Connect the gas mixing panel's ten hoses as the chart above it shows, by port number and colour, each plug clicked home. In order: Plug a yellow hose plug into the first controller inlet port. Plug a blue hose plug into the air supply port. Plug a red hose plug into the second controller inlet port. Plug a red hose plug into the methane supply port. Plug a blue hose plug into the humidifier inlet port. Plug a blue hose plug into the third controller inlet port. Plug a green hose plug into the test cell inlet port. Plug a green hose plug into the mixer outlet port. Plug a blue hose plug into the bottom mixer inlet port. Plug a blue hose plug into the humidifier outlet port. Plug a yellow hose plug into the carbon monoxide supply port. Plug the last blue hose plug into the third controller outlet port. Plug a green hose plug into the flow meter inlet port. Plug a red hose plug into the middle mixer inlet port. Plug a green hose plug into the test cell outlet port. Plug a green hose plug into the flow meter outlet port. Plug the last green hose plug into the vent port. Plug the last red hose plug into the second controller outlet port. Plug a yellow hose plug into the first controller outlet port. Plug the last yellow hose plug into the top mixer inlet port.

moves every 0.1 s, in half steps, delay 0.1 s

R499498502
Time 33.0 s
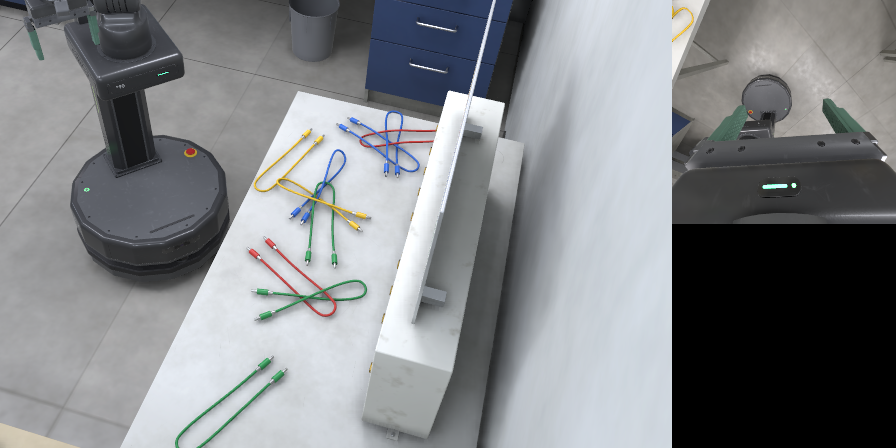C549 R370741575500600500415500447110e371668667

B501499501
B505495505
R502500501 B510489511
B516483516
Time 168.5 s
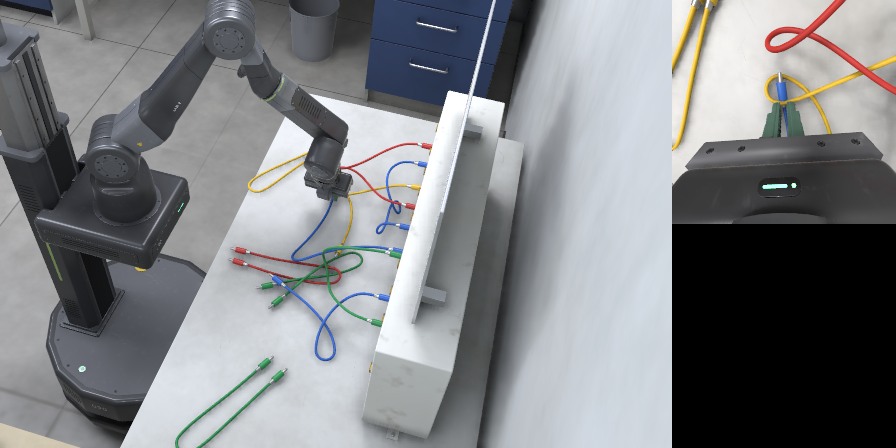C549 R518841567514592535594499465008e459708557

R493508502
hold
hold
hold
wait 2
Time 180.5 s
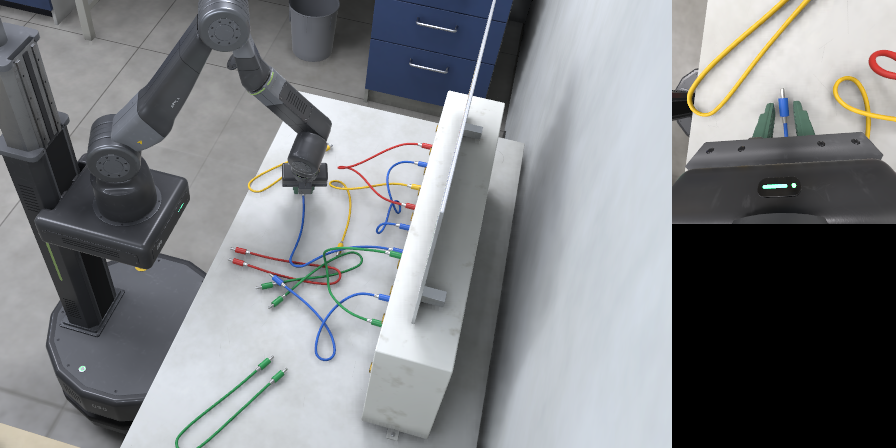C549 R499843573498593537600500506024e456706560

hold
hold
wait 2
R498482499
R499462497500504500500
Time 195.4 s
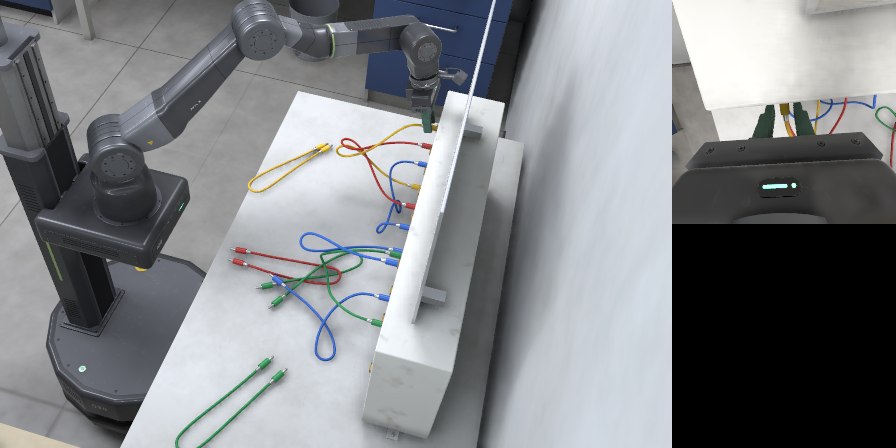C549 R575794586523597493471500404026e471724578

R483468500500494500500
R453466494500480500500
R422472486499462502500
R402478470501448503500
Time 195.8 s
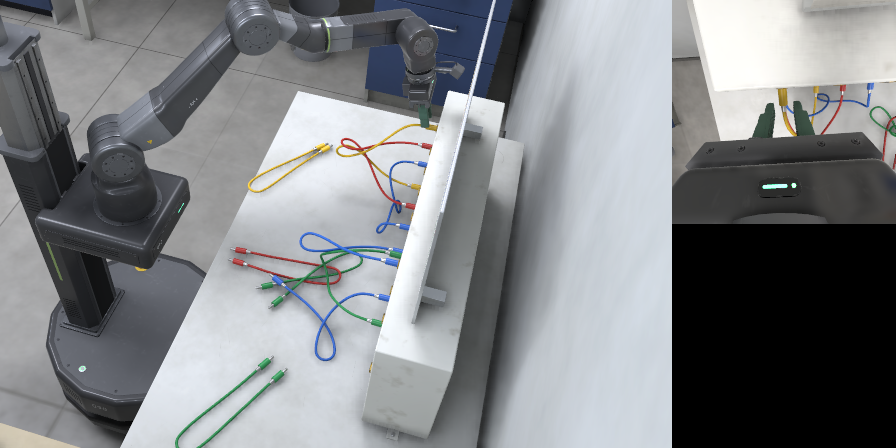C549 R568789585524597495482500402026e461713575

R395488455501440504500
R394498438501436504500
R397504430499436504494
R402508424499436504500
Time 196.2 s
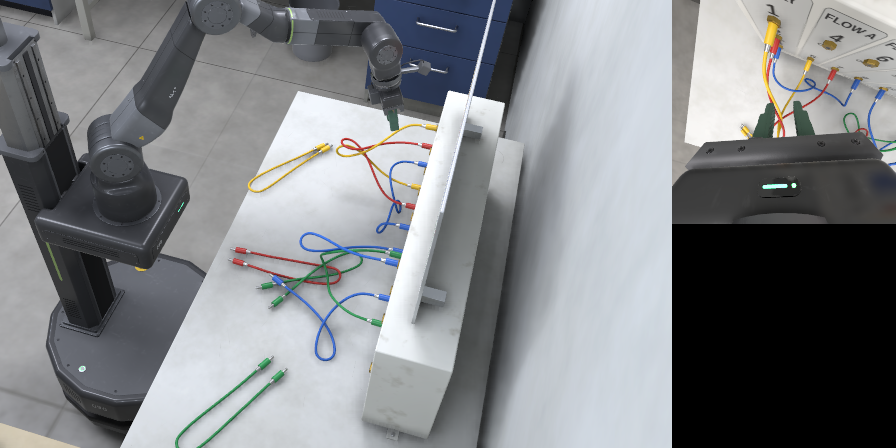C549 R546787574521598506528500404026e444698565

R407512421499436504487
R410518418497436503500
R411522416497438503495
R413524415496438505500
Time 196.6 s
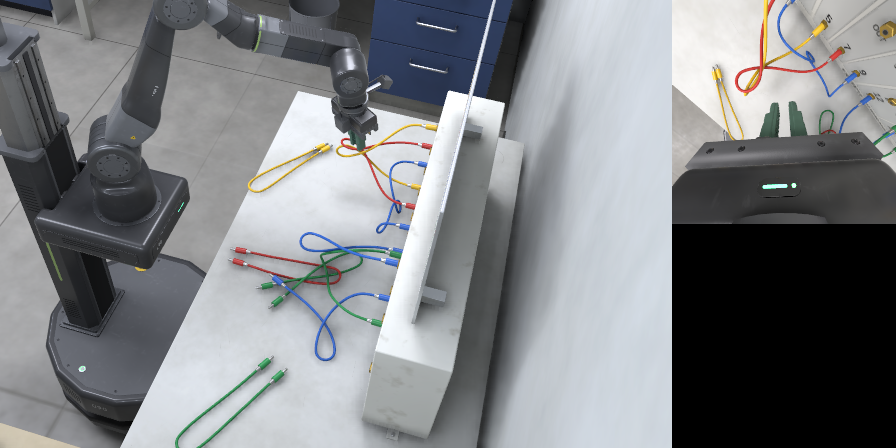C549 R525791557515598514570499429006e432692556

R416526412496436505500
R419530411497436503500
R419532409496436501500
R421536409496436501500
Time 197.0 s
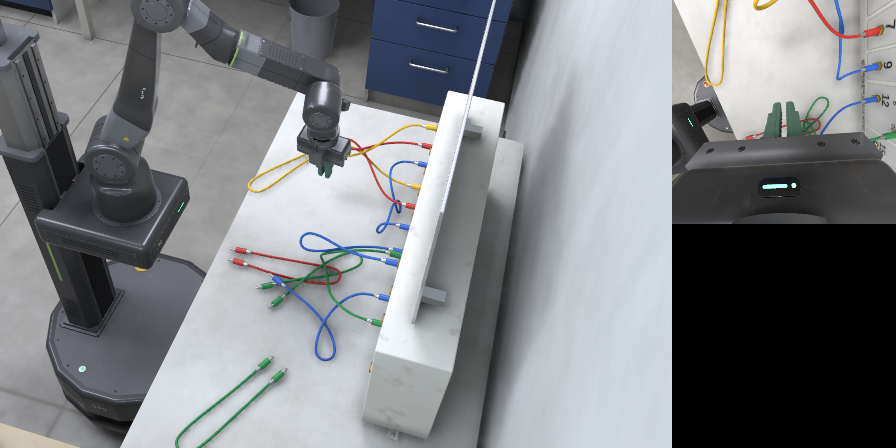C549 R507797538505598516595500470006e427690549

R423540410495436502503
R427544411496436501503
R429548412496436501503
R431554413494434500503
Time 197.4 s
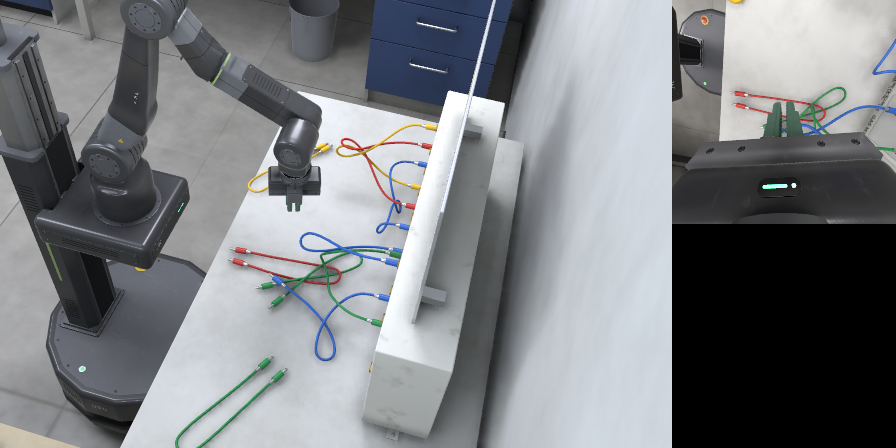C549 R490807518498599515598499518006e427690542

R435562414494432498500
R442572423496432499500
R460578433496436499500
R511568444496452499500
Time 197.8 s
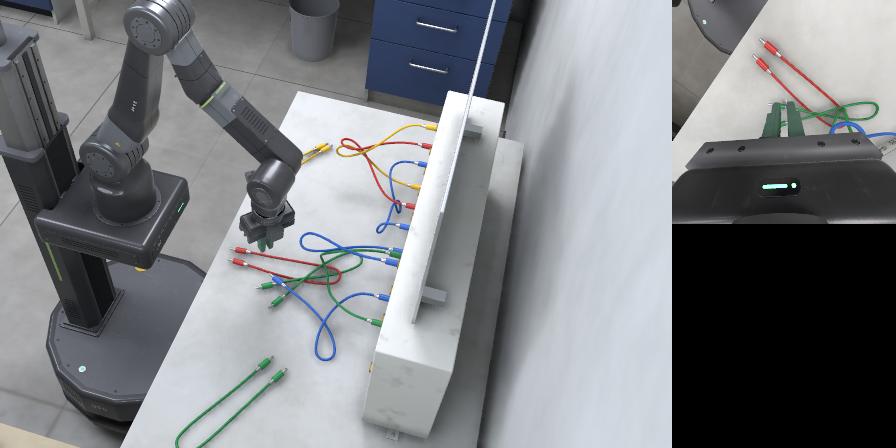C549 R477819503493599511581499559009e431693535

R562550456496472499500
R585530468496486499503
R583514476498496499503
R563506484500500500503
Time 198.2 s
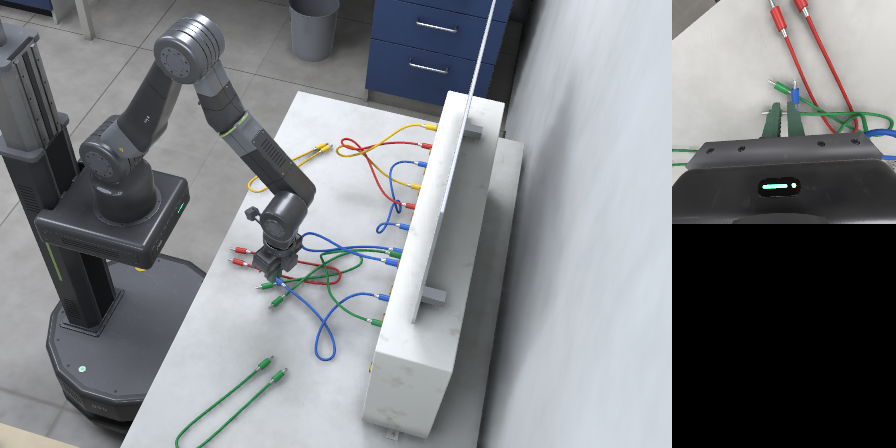C549 R487831492492599507563500578009e445702527

R539504490500500500503
R518500496498500499494
hold
hold
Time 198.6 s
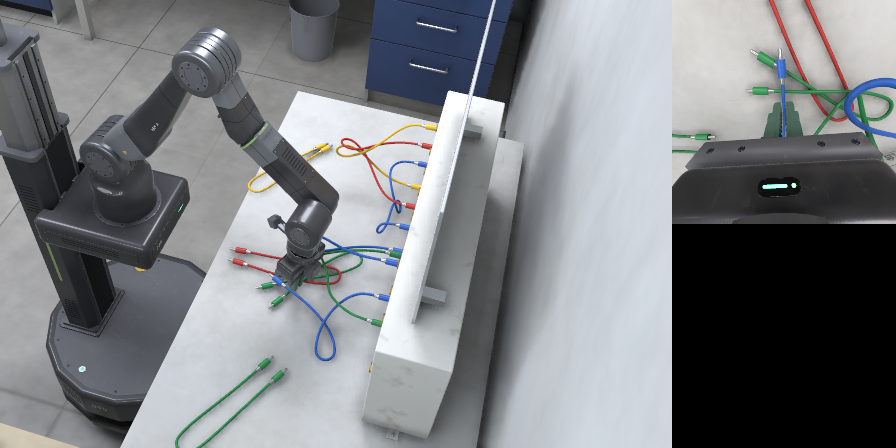C549 R496832489491599507563500578002e451706525

hold
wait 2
R507506492
R513516486
R510528489
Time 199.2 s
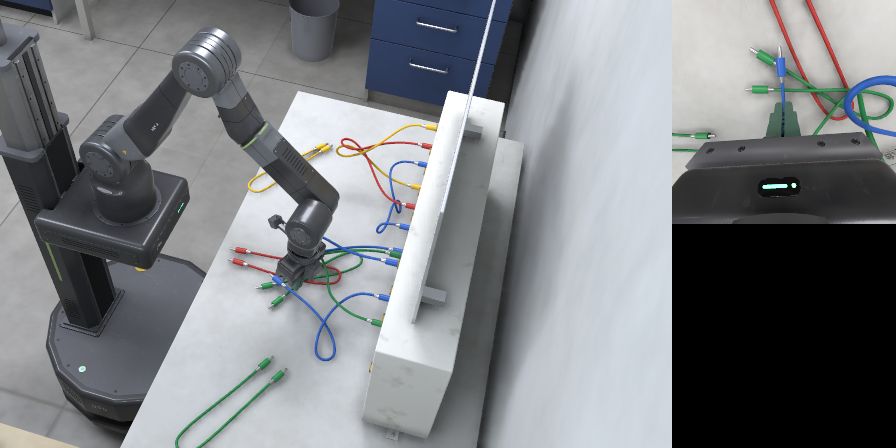C549 R497832489491599506563500578002e452707525

R498532499
R489520509
R483506513501502498517
R488500511
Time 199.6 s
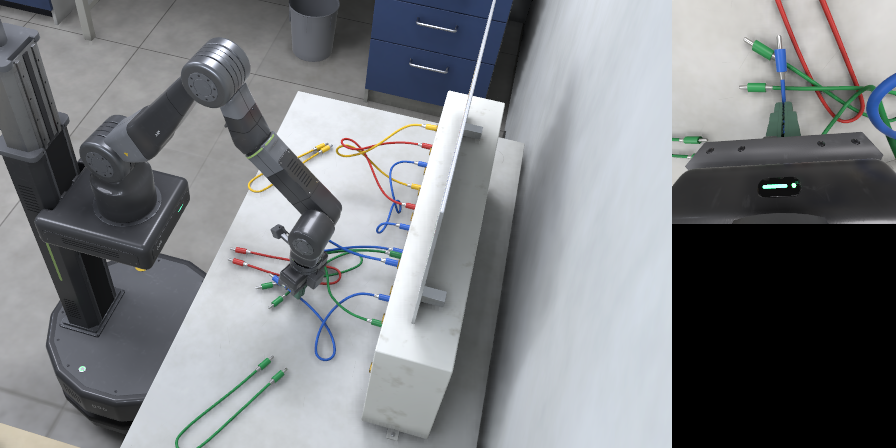C549 R497838488491599507563500578002e455709523

R494498504500500500500
hold
hold
hold
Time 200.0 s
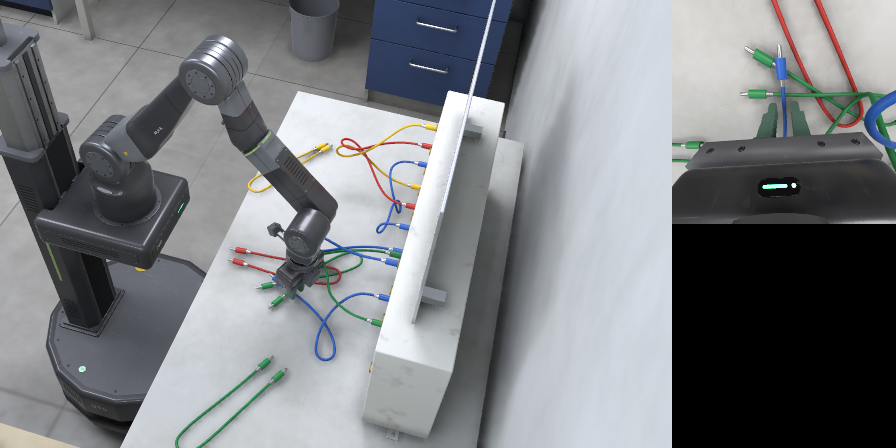C549 R496838489492599507563500577019e455709524

hold
hold
R499500502
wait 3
R500508500
R500518500
R500520500
R497516501
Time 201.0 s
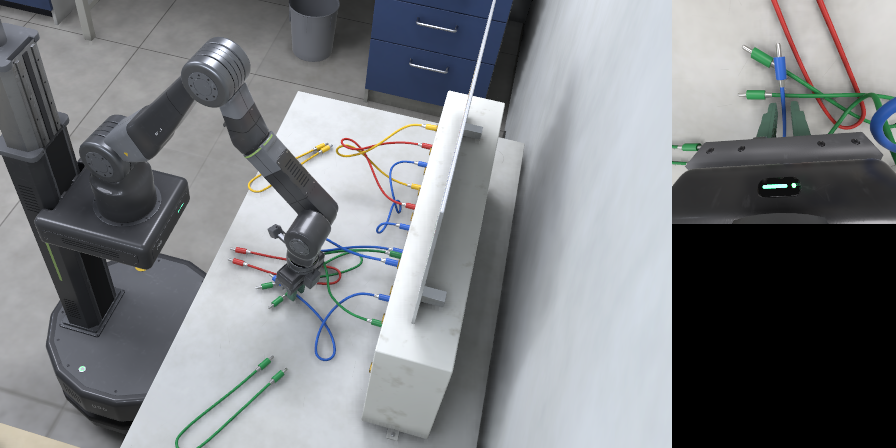C549 R497841489492599507563500577019e456711523

R497510501
hold
hold
R499498502500500500481
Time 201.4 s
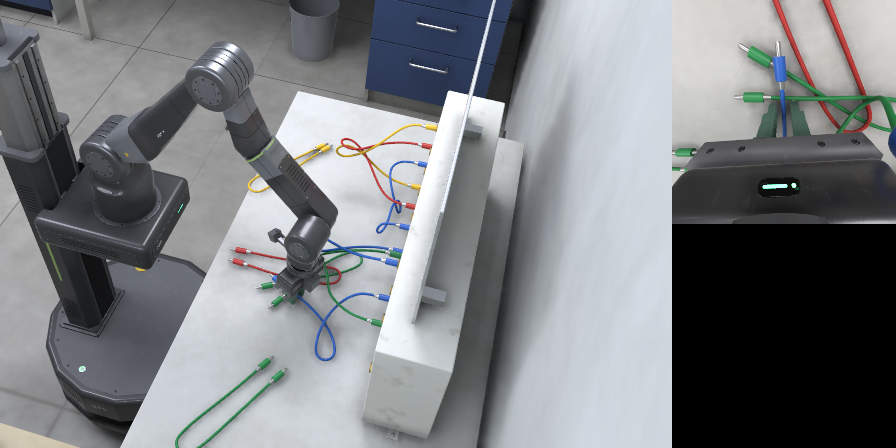C549 R497843489492599507563500577019e457712522

hold
hold
hold
hold
hold
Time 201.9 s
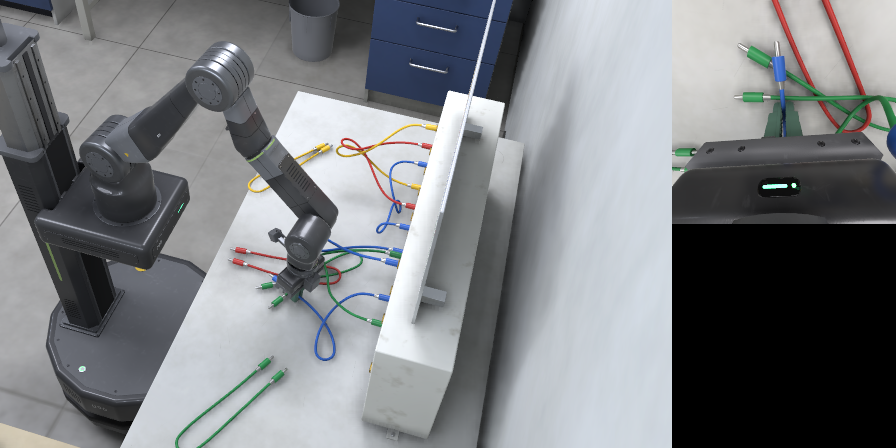C549 R497843489492599507563500577005e457712522

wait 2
R488486498500504500500
R478474497500510500500
R461470495500516500500
R446472492500524500500
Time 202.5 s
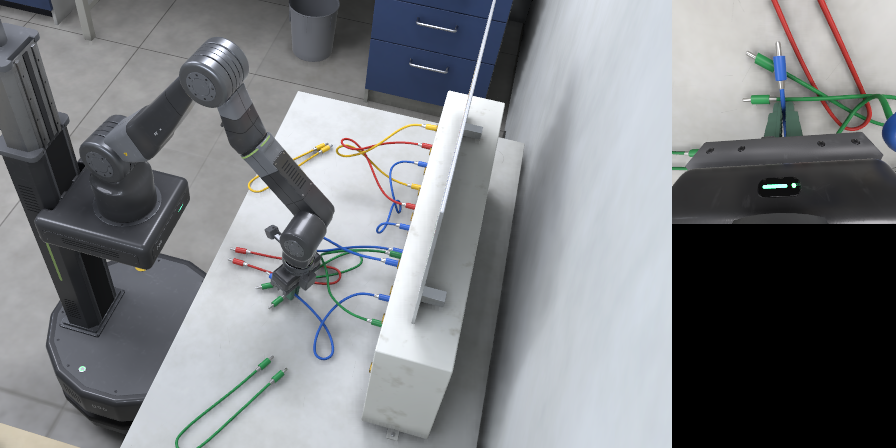C549 R493840489492599507567500574005e455710523

R434482490500530500500
R430494488500532500500
R428500488500532500500
R428500488499532502500
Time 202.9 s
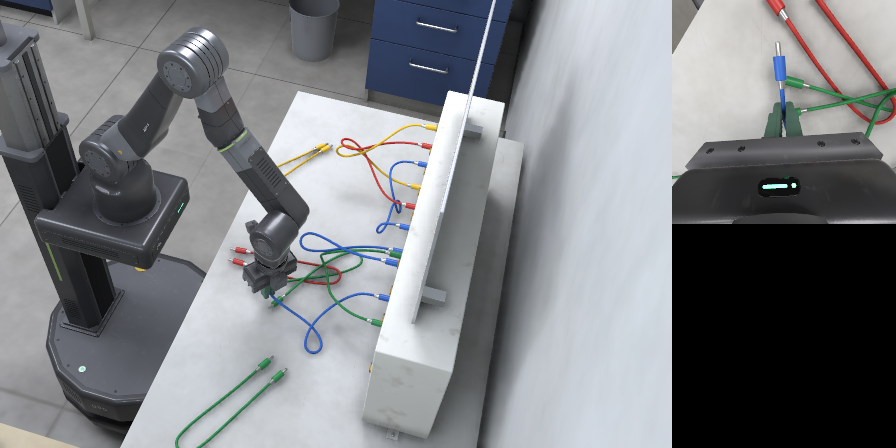C549 R479837486494599509582499557005e446704521

R432504489499532502500
R440512490498528499500
R460520494500518500500
R482524498
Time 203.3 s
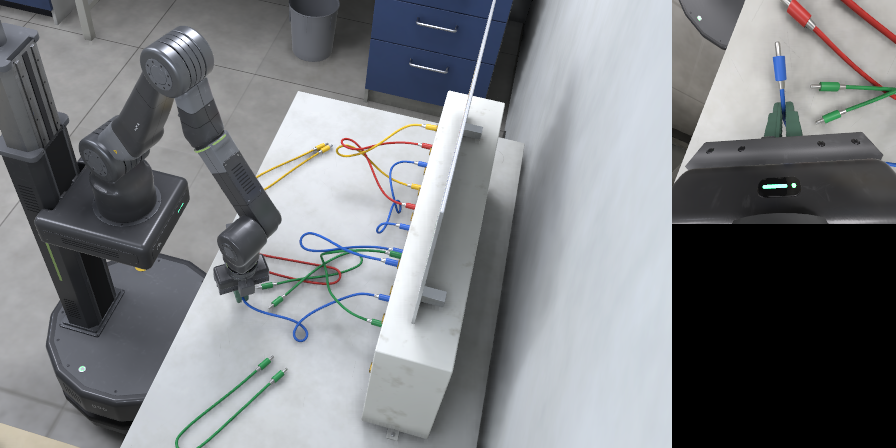C549 R465839484497599510593500537005e440701518

R494518500499502502500
hold
hold
hold
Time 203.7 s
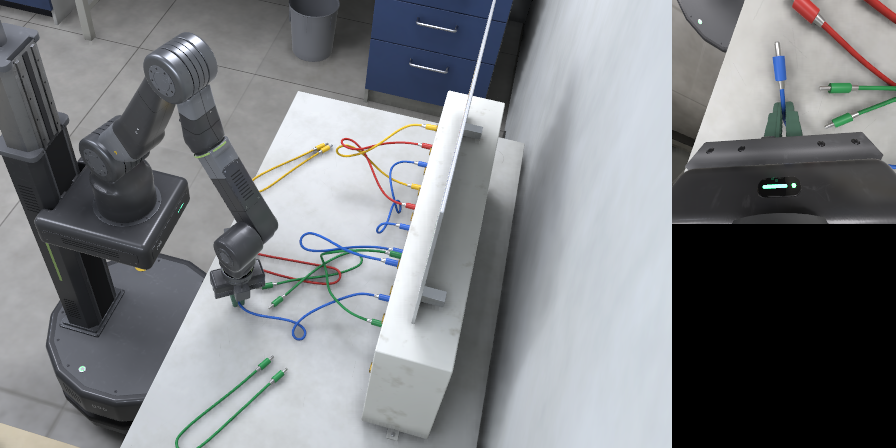C549 R464842484496599510594500535005e441703516

R499498502500500500517
hold
hold
hold
hold
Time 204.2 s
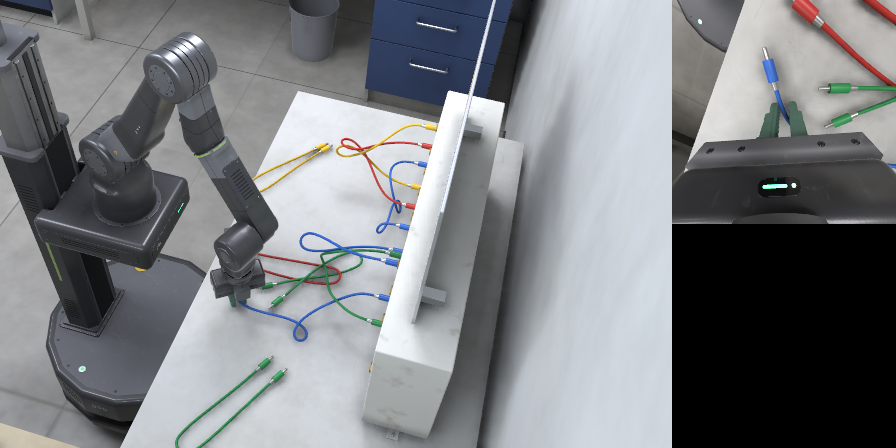C549 R464842484496599510594500535022e441703516

hold
R497496501
R497486501
R498474506502500501500
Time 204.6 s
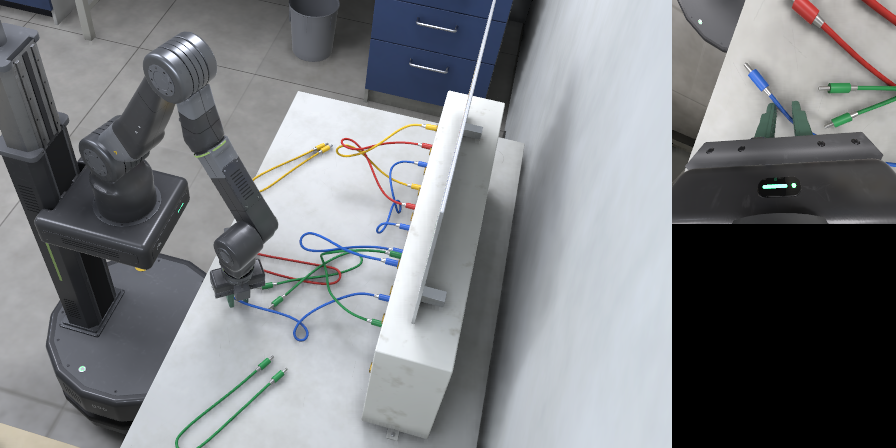C549 R464842484496599510594500535022e441703516

R499466521511500504500
R498464535523500508503
R498470544528500510500
R499474544526500509504
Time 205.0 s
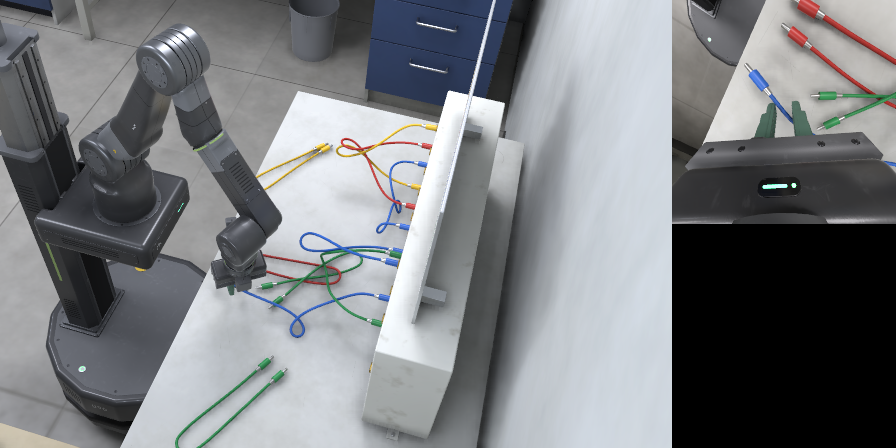C549 R464835489492597521594500535022e438700518

R501480534521500507500
R498488523515500505500
R498494512
R499498504504500501500
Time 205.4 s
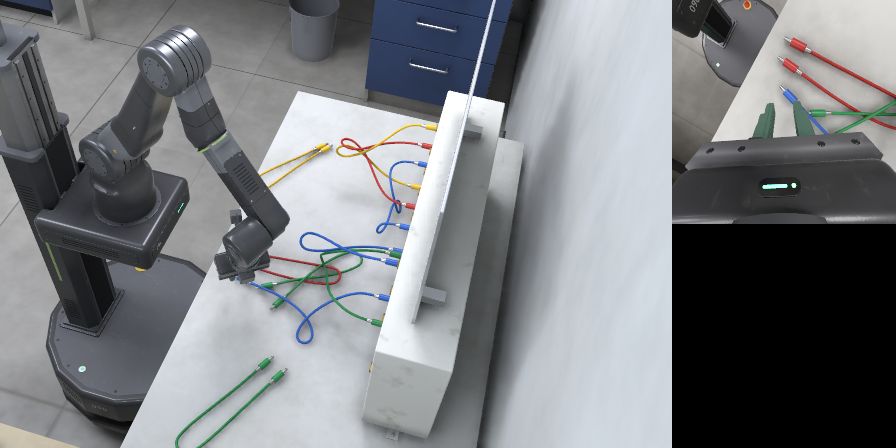C549 R464831495487593535594500535026e439701518

hold
hold
hold
hold
R500504506498490499506
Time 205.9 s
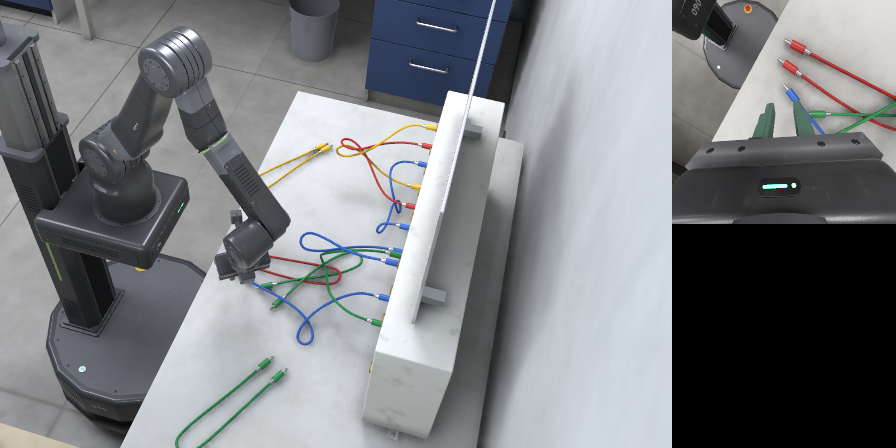C549 R464831495487593536594500535026e439701517

R502510511498480499500
R506518519499468502500
R509522522500460500500
R509528518500464500500
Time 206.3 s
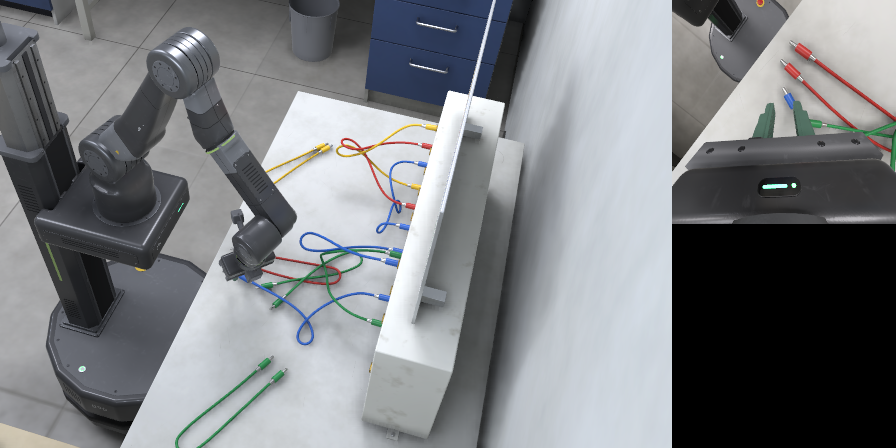C549 R466835499479593531583500556032e444703520

R504532514500476500500
R502530507500488500500
R499524504500496500468
R499512502
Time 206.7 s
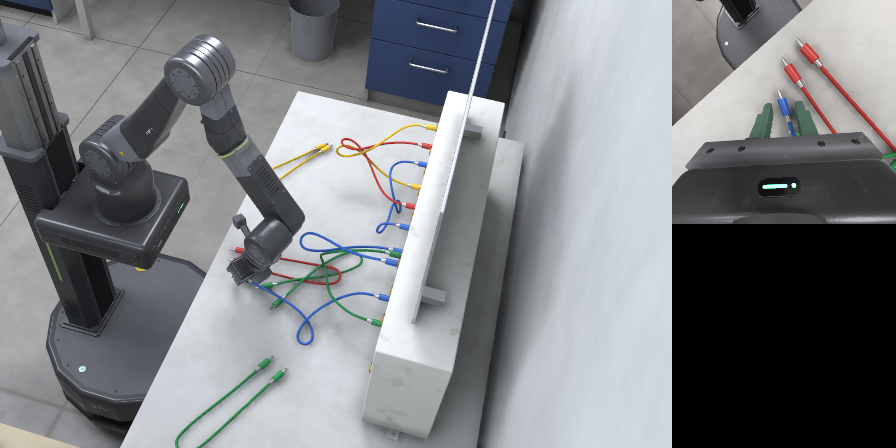C549 R467841500475593529576500565032e449707520

hold
hold
hold
hold
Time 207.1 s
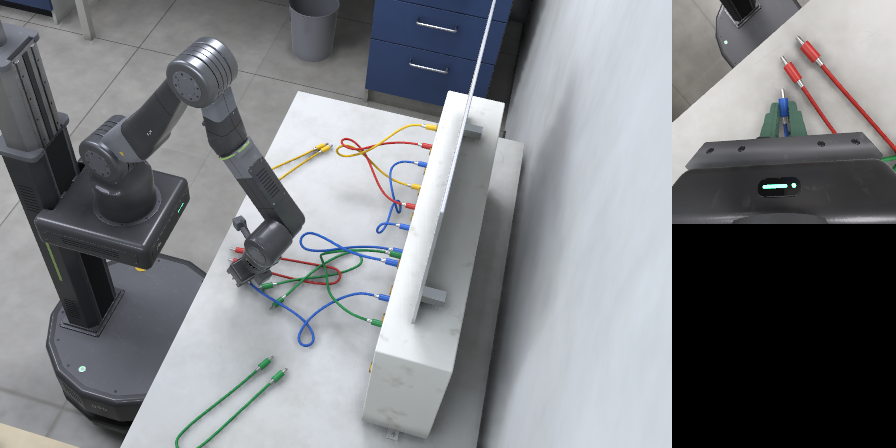C549 R467842500475593528576500565013e450707519

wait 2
R497484501
R499464502500504500500
R508442507500518500500
R520426515502536501500
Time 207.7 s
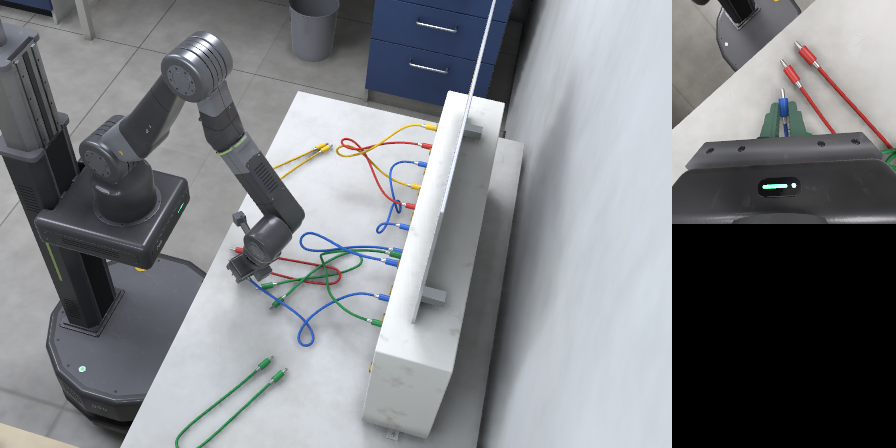C549 R467837501476593529578500563013e448705520

R536420525502550501500
R548420533502560501500
R556426539504564501500
R560434540504564499500
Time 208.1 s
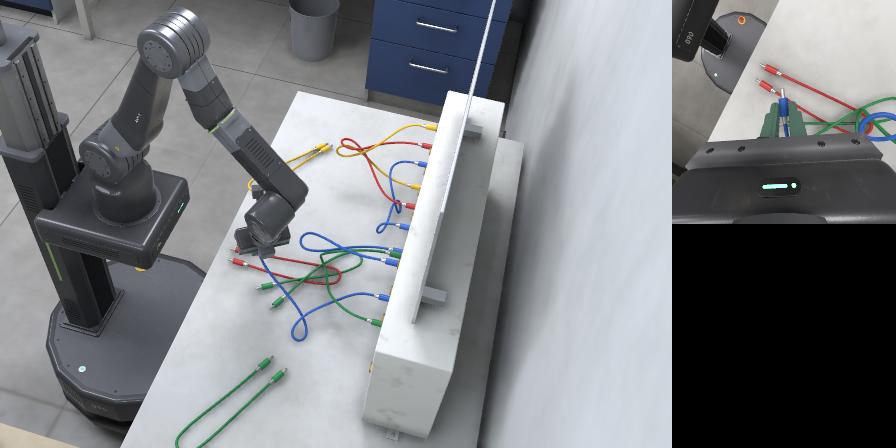C549 R476820506489592537596500527013e437697526

R564444541503564499500
R566448542503564499500
R568452543503564499500
R571456539503564499500
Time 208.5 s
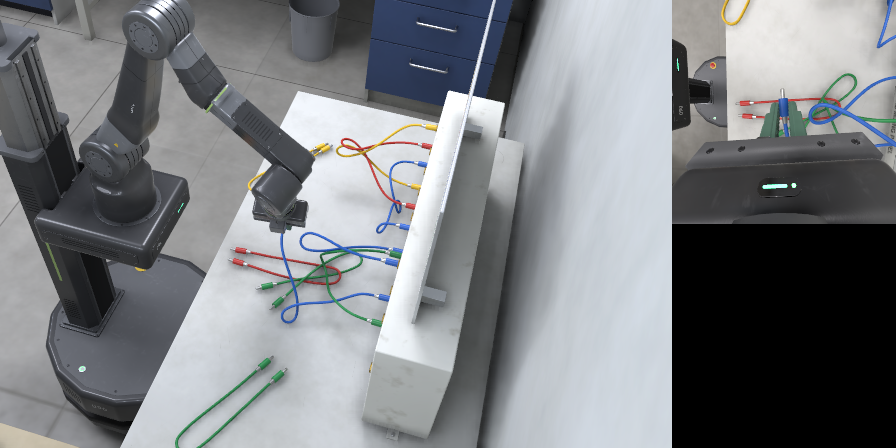C549 R493806516511591539596500472013e429692535

R574460538503564499500
R575464539503564499500
R575468539503564497500
R574472536501564496500
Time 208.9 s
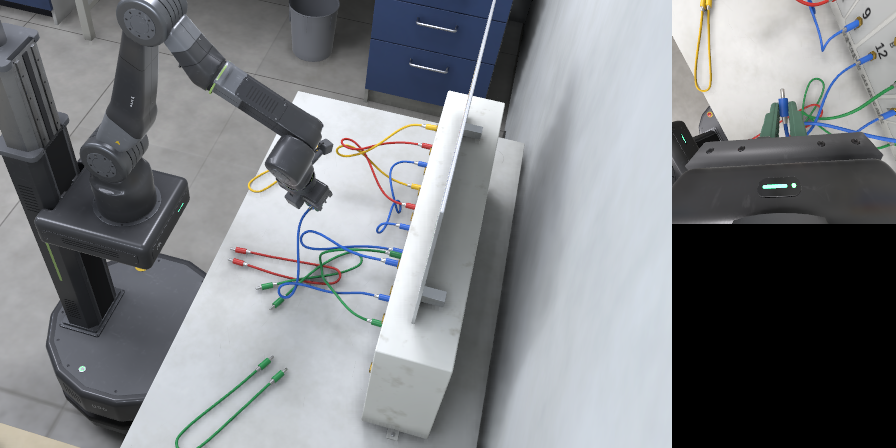C549 R508799524527591532576501435013e426690540

R576474533501564496500
R578476531501564496500
R579482529501564498500
R578486525499564497500
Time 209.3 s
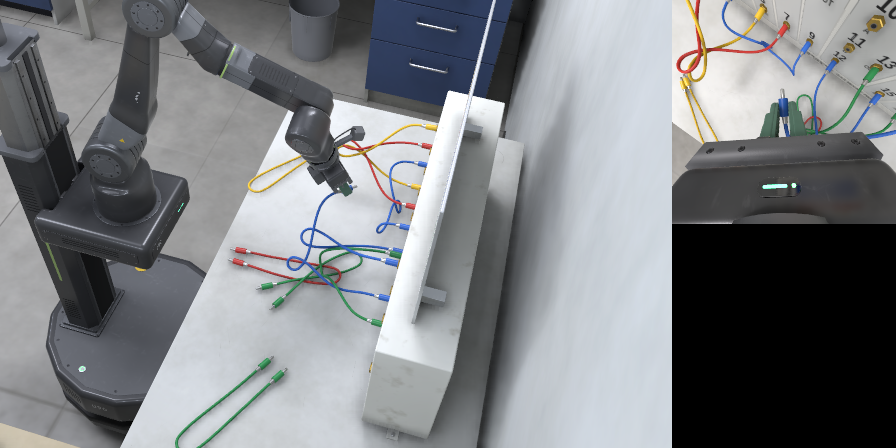C549 R525794531541590516536501407013e427690546

R579492521499564496500
R579498517499564496500
R574506507499556497500
R565510497499542497500
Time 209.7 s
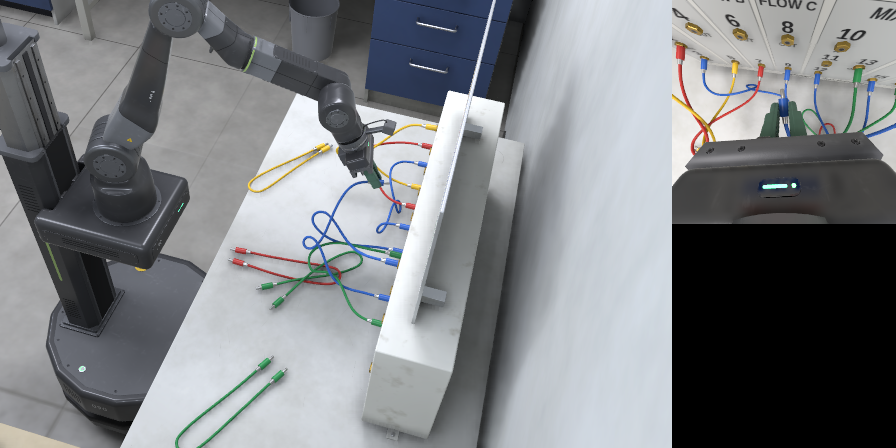C549 R543793535545589495489500401013e436693552

R549508492499524497500
R532502492501510498500
R515498494
hold
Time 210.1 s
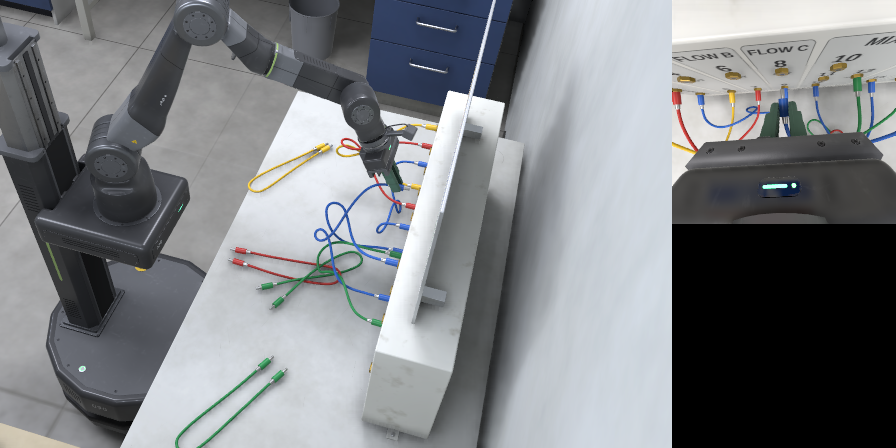C549 R553794533544589488473500404013e446699554

R498498499
hold
R500498500
R508498496500502500500
R515498494498504499500
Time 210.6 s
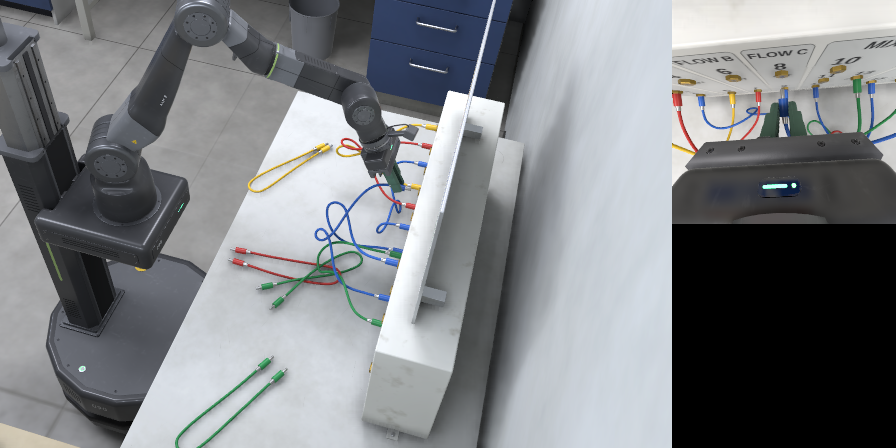C549 R553794533545589488474500404013e447699554

R517498493499504497500
R517498495
R515498494
R515498494
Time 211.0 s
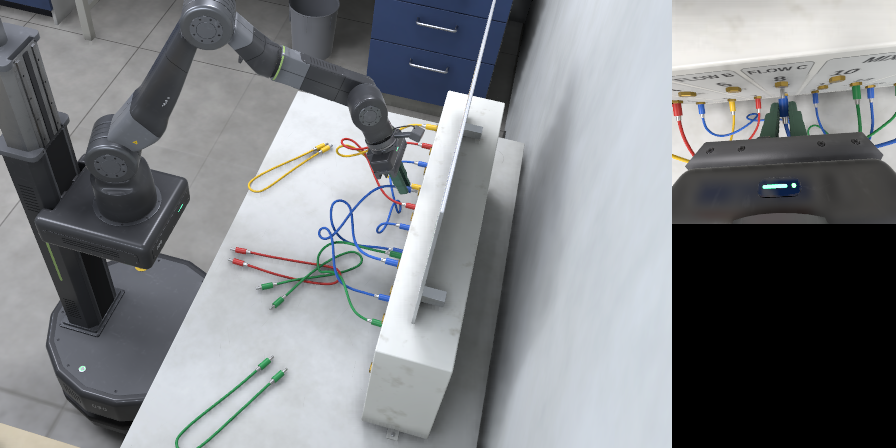C549 R557794532545588486471500404013e450701554

R517498493
R523498493500502500500
R523498493
R526500492
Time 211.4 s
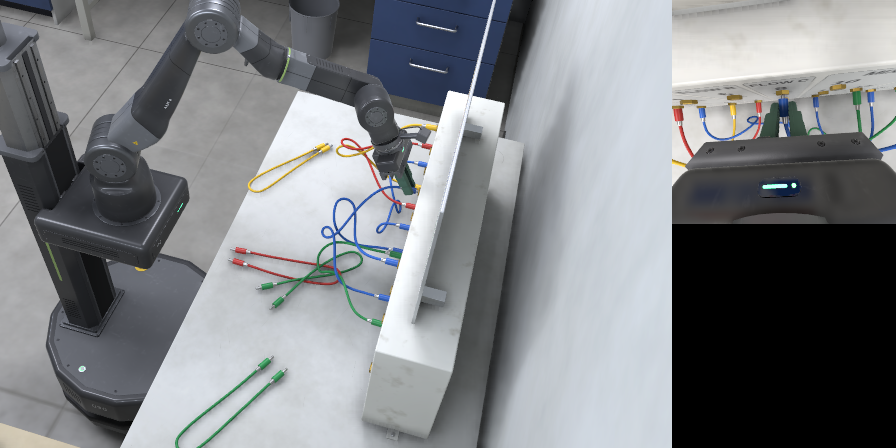C549 R560794531543589486471500404013e453703553

hold
hold
R505500498
R496500501
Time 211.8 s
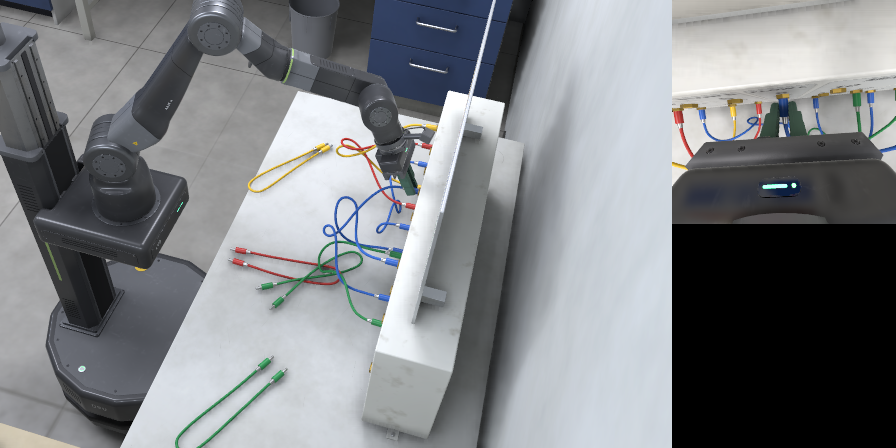C549 R561794531542590487471499404013e454704553

R494498500499500496500
hold
hold
hold
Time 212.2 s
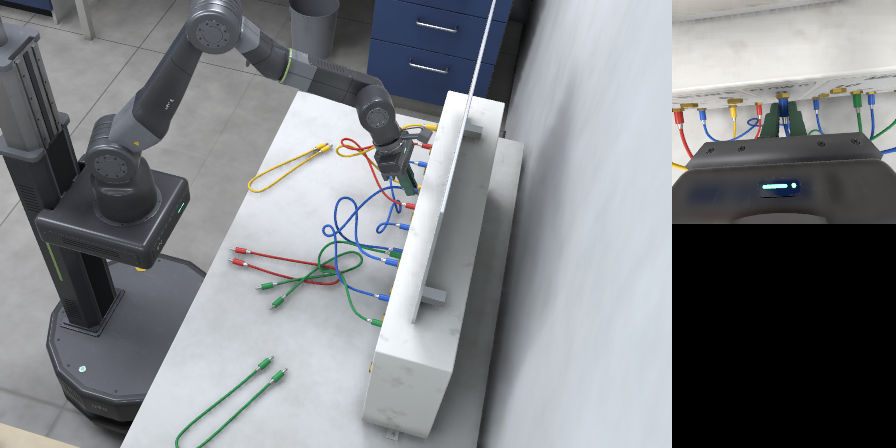C549 R561794531545588486471500404013e452703553

R496498501500500500513
hold
hold
hold
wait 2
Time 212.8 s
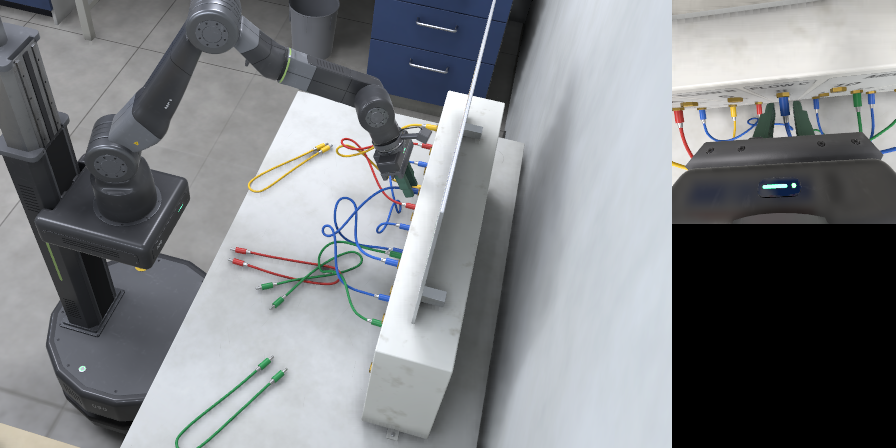C549 R560794531545588486471500404026e452702553

R498496499
R491484501
R478472501500504500500
R453468494500520500500
R429474486501538503500
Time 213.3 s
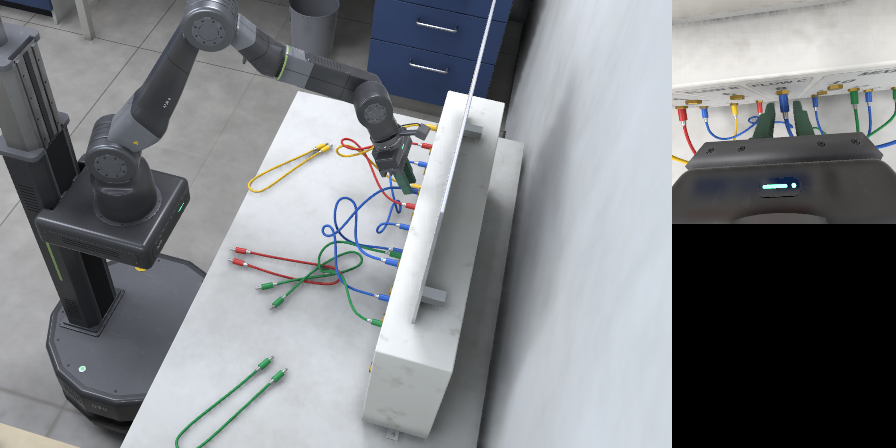C549 R558791532545588486470500405026e449701554

R408482472501552503500
R395494460501560503495
R390506451503562503500
R389514447503564503485
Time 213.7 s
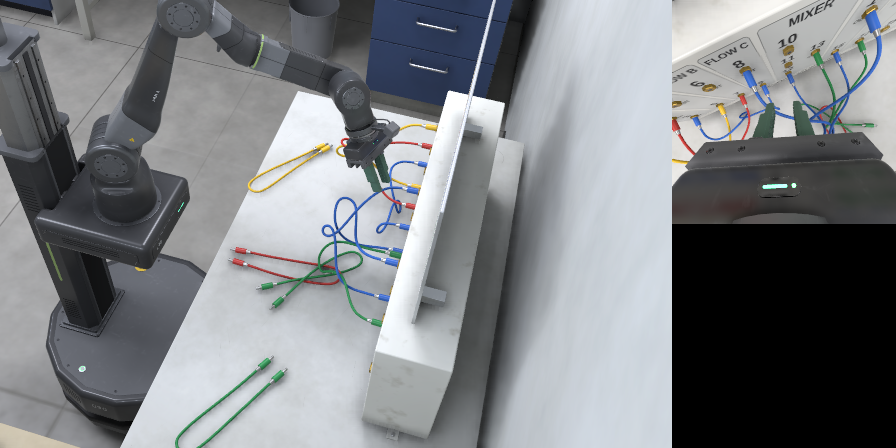C549 R536788525534589470433500426026e435693554

R391522443501564503500
R391528443501564503481
R395534442503562503500
R397540443504562501500
